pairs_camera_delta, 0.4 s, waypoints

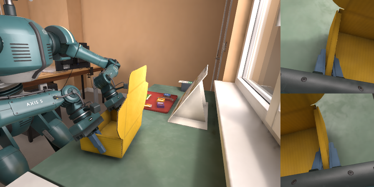R -126 185 534, 52 84 11, -28 29 -91, 9. L -66 120 746, 52 85 10, -28 28 -92, 9. Base. Camera 380, 3 -95 -30

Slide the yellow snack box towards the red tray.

R: position x=-1 y=+1 z=-1 rotation rx=+0.2 ry=-0.4 rz=+0.3 grip=-9 | L: position x=+1 y=+0 z=+1 rotation rx=-0.4 ry=+0.1 rz=-0.3 grip=-9 | base forward=+4 left=+23 turn_left=-0.8
